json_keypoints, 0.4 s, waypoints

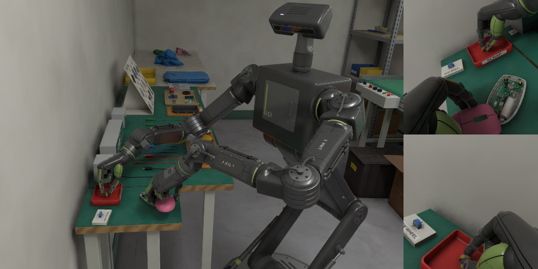R 654 -189 27, 30 35 -89, 95 -13 27, 0, tips 15 39 124, 16 57 126, 7 45 65, -10 42 58, -21 41 53. L 513 -27 51, -9 -21 -97, -93 37 0, 50, tips 15 -14 124, 24 -78 125, 6 -81 125, -10 -43 56, -22 -42 51. Camera 913 862 668, -47 -80 -38, -87 50 3
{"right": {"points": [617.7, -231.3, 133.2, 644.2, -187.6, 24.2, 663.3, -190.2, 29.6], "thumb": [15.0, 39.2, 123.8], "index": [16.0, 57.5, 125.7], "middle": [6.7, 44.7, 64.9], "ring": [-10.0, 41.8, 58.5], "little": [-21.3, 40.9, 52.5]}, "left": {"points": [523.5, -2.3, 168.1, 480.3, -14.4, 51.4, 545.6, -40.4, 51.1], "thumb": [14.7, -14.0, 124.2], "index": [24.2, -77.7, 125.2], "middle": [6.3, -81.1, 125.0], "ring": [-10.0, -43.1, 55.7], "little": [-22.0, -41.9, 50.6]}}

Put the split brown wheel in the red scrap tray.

{"right": {"points": [617.7, -231.3, 132.8, 637.1, -186.6, 21.8, 670.2, -191.1, 31.1], "thumb": [14.9, 25.7, 124.8], "index": [15.2, 67.9, 125.6], "middle": [6.7, 44.7, 66.9], "ring": [-10.0, 41.8, 61.5], "little": [-21.3, 39.9, 56.5]}, "left": {"points": [523.5, -2.2, 168.1, 487.4, -17.2, 51.4, 538.6, -37.5, 51.2], "thumb": [19.2, -62.9, 105.4], "index": [21.2, -54.8, 120.1], "middle": [5.8, -55.1, 117.0], "ring": [-10.2, -43.3, 55.6], "little": [-21.4, -41.4, 51.0]}}
